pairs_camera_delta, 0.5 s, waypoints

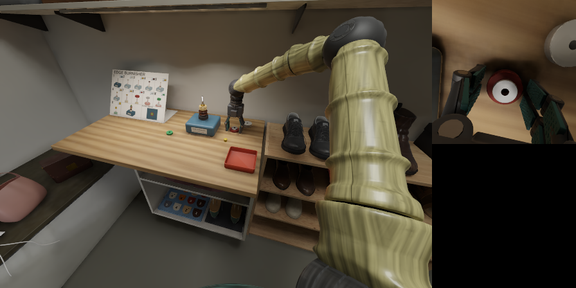R 107 -92 952, 0 81 59, 95 19 -26, 68. Head -27 36. Camera 503, 0 -81 -59

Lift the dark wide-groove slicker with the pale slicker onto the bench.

position x=-16 y=-92 z=-65 rotation rx=+0.1 ry=-2.4 rz=-1.5 grip=+3
